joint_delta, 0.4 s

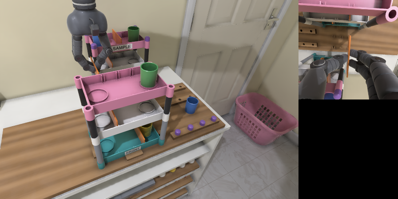R joints 124 23 -124 86 -74 32 79, 867 -166 258, 0 0 -100, 37 93 0, 0, tips 0 -10 175, 15 10 177, -15 10 177. Torso joints 598. Base. Camera 383 116 577, 48 -58 -66, -74 -67 6

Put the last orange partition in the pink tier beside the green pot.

R570476466487488572482501t500525485i500480490m500480490 T501 B500500500
